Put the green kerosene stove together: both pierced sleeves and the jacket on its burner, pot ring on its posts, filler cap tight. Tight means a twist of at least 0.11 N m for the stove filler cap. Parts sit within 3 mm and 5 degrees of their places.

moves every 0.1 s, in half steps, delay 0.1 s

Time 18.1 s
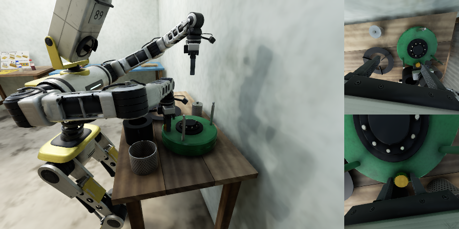C527 R493604414500600499537499407045e472540345 L525542447500600500487500401110e476519489

R499500498500388500500
R500502500500388500500
R500500500500388500500
R500500500500388500500
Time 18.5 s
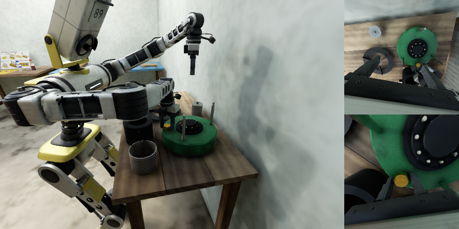C527 R493604413500600500593500465045e472541345 L525543447500600500487500401110e476519490

R500500500500388500500
R500500500500388500500
R500500500500388500500
R500500500500388500500
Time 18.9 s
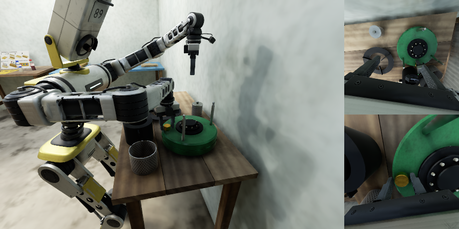C527 R493604413500600500589500546045e472542345 L525542447500600500487500401110e476519490

R500500500501388502500
R500500500501388502500
R500500500500394500500
R500500500500422500500
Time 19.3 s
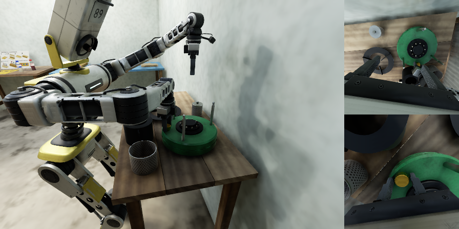C527 R493604413500600500527500596045e473543344 L525542447500600500487500401110e476519490

R500500500500452500460
R501500502500476500460
R500500500500490500466
hold
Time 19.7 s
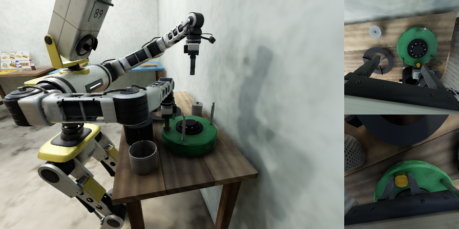C527 R493604414500600500494500600032e473544344 L524542447500600500487500401110e476519490

hold
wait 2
R500500500500546500500
R500500500500592500500
R500500500500610500500
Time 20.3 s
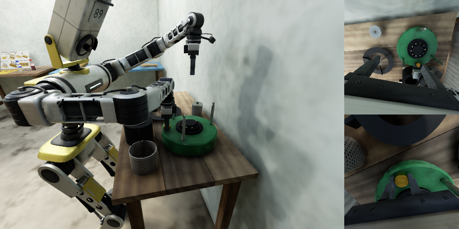C527 R493604414500600500507500600032e473544344 L524542447500600500487500401110e476519490

R500500500498612501500
R500500500498612501500
R500500500498612501500
R500500500498612501500e500488504
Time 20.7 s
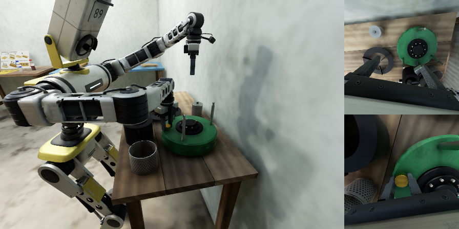C527 R493604413500600500578500563032e473543344 L524542447500600500487500401110e476519490

R500500500498612501500
R500500500498612501500
R500500500500612500500
R500500500500612500500
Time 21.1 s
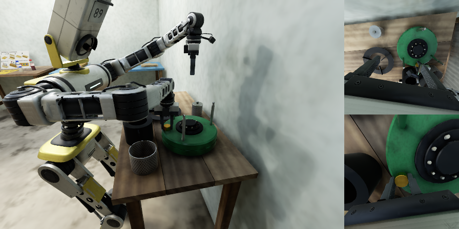C527 R493604413500600500599500485032e472541345 L524542447500600500487500401110e476519490

R500500500498612501500
R500500500500612500500
R500500500500612500500
R500500500500614500500
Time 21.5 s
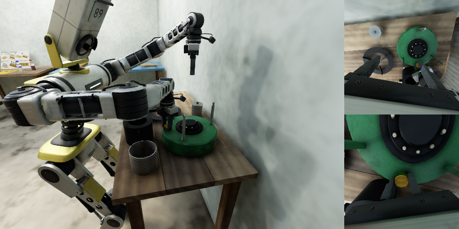C527 R493604413500600500555500417032e472540345 L524542447500600500487500401110e476519490

R500500500500614500500
R500500500498612501500
R500500500500612500500
R500500500500612500500e498486501
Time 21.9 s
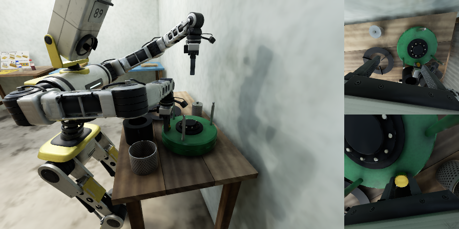C527 R493604414500600500475500403032e472539345 L524542447500600500487500401110e476519490

R500500500498612501500
R500500500500612500500
R500500500500606500500
R500500500498582501500
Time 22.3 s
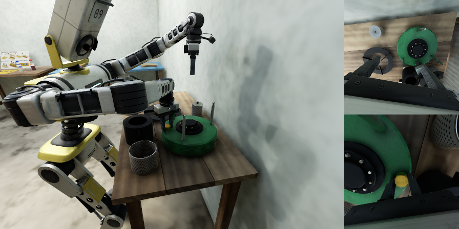C527 R493604414500600500411500454032e472537345 L524542447500600500487500401110e476519490

R500500500500552500514
R500500500500524500513
hold
hold
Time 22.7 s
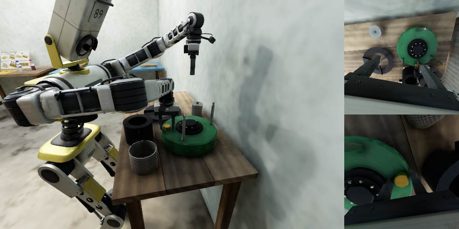C527 R493604414500600500400500495045e472536345 L524542447500600500487500401110e476519490

R500500500500492500500
R500500500500454500500
R500500500500412500500
R500500500500392500500
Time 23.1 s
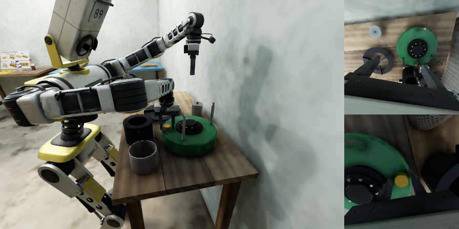C527 R493604414500600500402500481045e472536345 L524542447500600500487500401110e476519490

R499500498500388500500
R500500500500388500500
R500500500500388500500
R500500500500388500500
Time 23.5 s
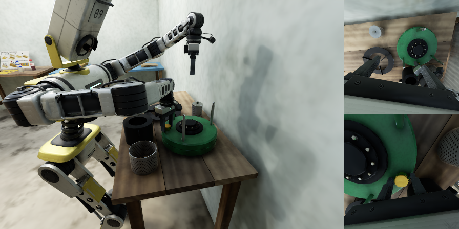C527 R493604413500600500446500416045e472538345 L524542447500600500487500401110e476519490

R500500500500388500500
R500500500500388500500
R500500500500388500500
R500500500500388500500
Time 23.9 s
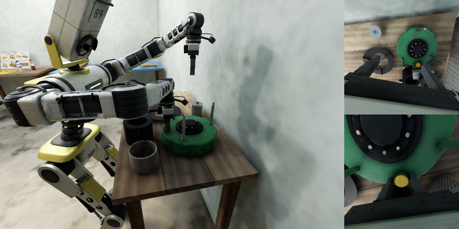C527 R493604413500600500527500404045e472540345 L524542447500600500487500401110e476519490

R500500500500388500500
R500500500500388500500
R500500500500388500500
R500500500501388502500
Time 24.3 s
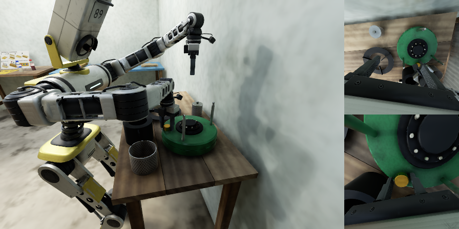C527 R493604413500600499589500455045e472541345 L524542447500600500487500401110e476519490

R500500500501388502500
R500500500500388500500
R500502500500388500500
R500502500500388500500
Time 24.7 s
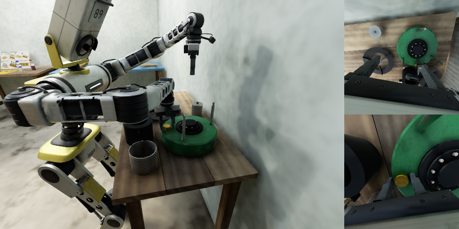C527 R493604413500600499593500536045e473543345 L525542447500600500487500401110e476519490

R500500500500388500500
R500498500500388500500
R500500500501394502500
R500500500501422502500
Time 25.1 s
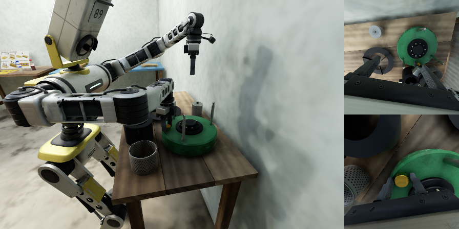C527 R493604413500600499536500593045e473544345 L524542447500600500487500401110e476519490

R500500500500452500460
R500500500500476500460
R500500500500490500460
hold
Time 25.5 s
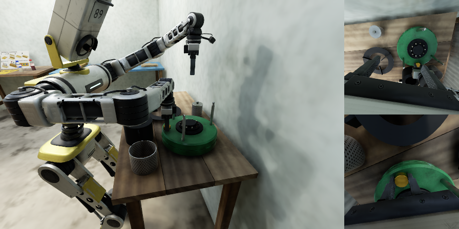C527 R493604413500600500495500600032e473544344 L524542447500600500487500401110e476519490

hold
hold
hold
R500500500500546500500
R500500500500592500500
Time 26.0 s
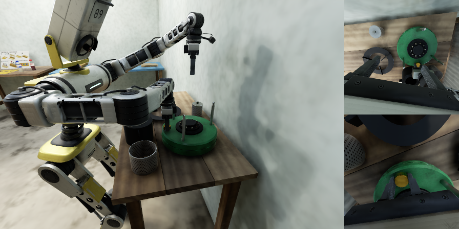C527 R493604413500600500498500600032e473544344 L524542447500600500487500401110e476519490

R500500500500610500500e500492500
R500500500500612500500
R500500500500612500500
R500500500500612500500
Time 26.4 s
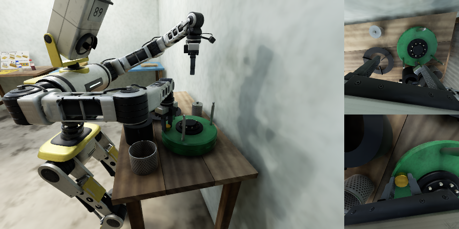C527 R493604413500600500571500570032e473543344 L524542447500600500487500401110e476518490

R500500500499612498500
R500500500498612501500
R500500500498612501500e499490503
R500500500500612500500
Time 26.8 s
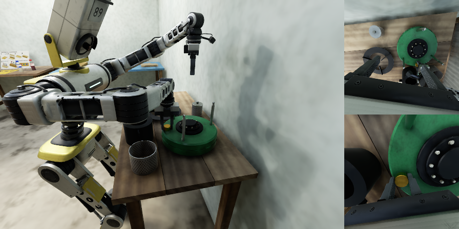C527 R493604413500600500600500495032e473543345 L524542447500600500487500401110e476519490

R500500500500612500500
R500500500498612501500
R500500500498612501500
R500500500499612498500
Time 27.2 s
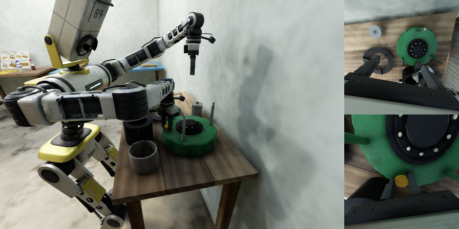C527 R493604413499600500563500423032e472541345 L524542447500600500487500401110e476519490

R500500500499612498500
R500500500498612501500
R500500500498612501500
R500500500498612501500
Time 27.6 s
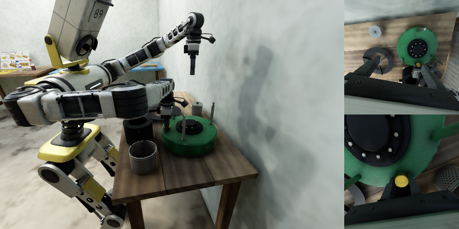C527 R493605413499600500485500401032e472540345 L524542447500600500487500401110e476519490

R500500500498612501500
R500500500498612501500
R500500500498612501500
R500500500498608501500e498482505
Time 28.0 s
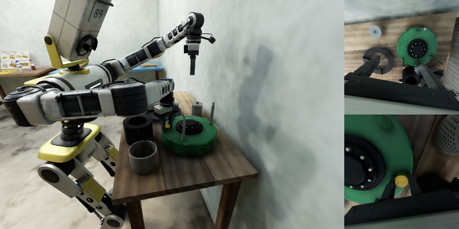C527 R493605413500600500417500444032e472538345 L524542447500600500487500401110e476519490

R500500500498582501500
R500500500498550501514
R500500500500524500512
hold
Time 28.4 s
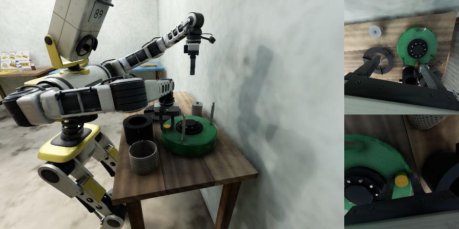C527 R493605414500600500400500493045e472536346 L525542447500600500487500401110e476519490

hold
R500500500500492500500
R500500500500454500500
R500500500500412500500
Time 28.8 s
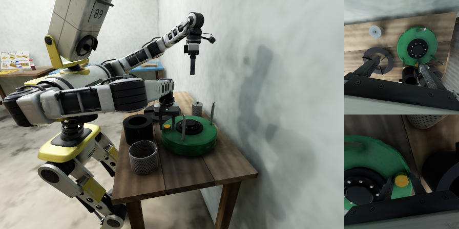C527 R493605414500600500401500489044e472536346 L524542447500600500487500401110e476519490

R500500500500392500500
R500500500498390501500
R500500500498390501500
R500502500501388502500
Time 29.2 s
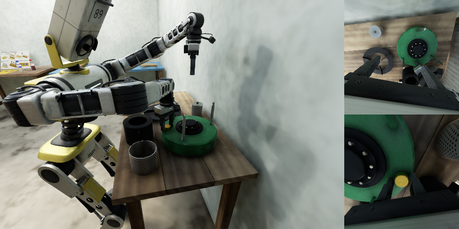C527 R493605414500600499438499422044e472538345 L524542447500600500487500401110e476519490

R500500500501388502500
R500500500502388499500
R500500500502388499500
R499500498500390500500
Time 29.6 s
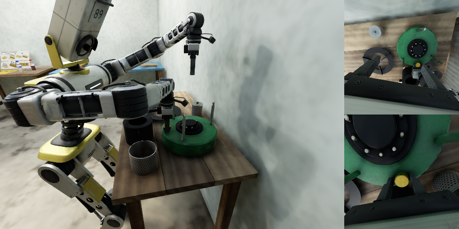C527 R493605414499600500516500401044e472540345 L524542447500600500487500401110e476519490

R500500500500390500500
R500500500500388500500
R500500500500388500500
R500500500500388500500
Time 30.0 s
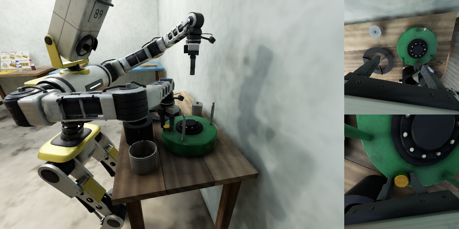C527 R493605413500600499584500445044e472541345 L524542447500600500487500401110e476519490

R500500500500388500500
R500500500500390500500
R500500500501390502500
R500500500501388502500
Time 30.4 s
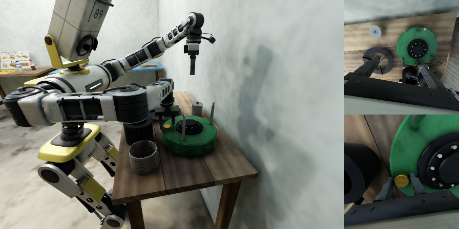C527 R493605413500600499597500524044e473542345 L524542447500600500487500401110e476519490

R500500500500388500500
R500500500500394500500
R500500500500422500500
R500500500500452500460
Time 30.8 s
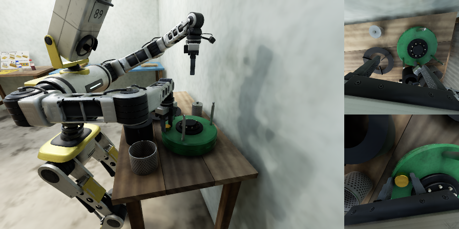C527 R493605413500600499551500586044e473544345 L524542447500600500487500401110e476519490

R500500500500476500460
R500500500500490500460
hold
hold
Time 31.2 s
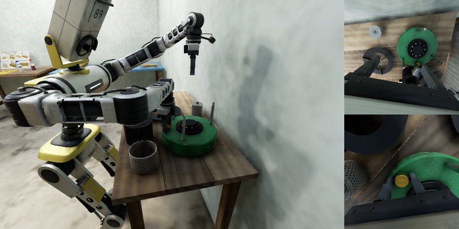C527 R493605413500600500537500593043e473544344 L524542447500600500487500401110e476519490

R500500500500500500467
hold
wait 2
R500500500500544500500
R500500500500586500500
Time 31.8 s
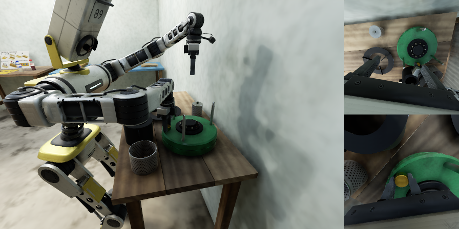C527 R493605413500600500540500592032e473544345 L524542447500600500487500401110e476519490

R500500500500604500500
R500500500500604500500e499492498
R500500500500604500500
R500500500500604500500
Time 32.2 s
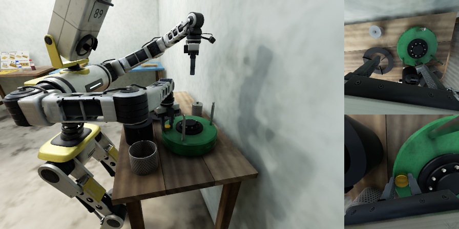C527 R493605413500600500592500539032e473543345 L524542447500600500487500401110e476519490

R500500500500604500500
R500500500500604500500
R500500500500606500500
R500500500500606500500
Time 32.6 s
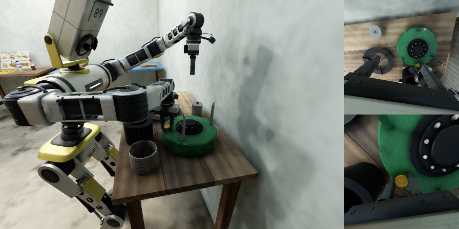C527 R493605413500600500593500463032e473542345 L524543447500600500487500401110e476519490

R500500500498604501500
R500500500498604501500e499488503
R500500500499604498500
R500500500499604498500
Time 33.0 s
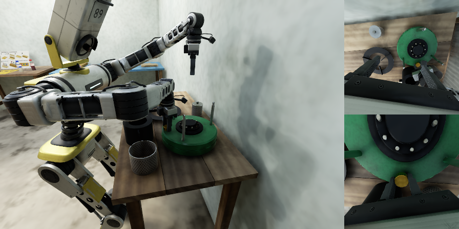C527 R493605413499600500540500408032e472541345 L524543447500600500487500401110e476519490

R500500500498604501500
R500500500498604501500
R500500500498606501500
R500500500498598501500
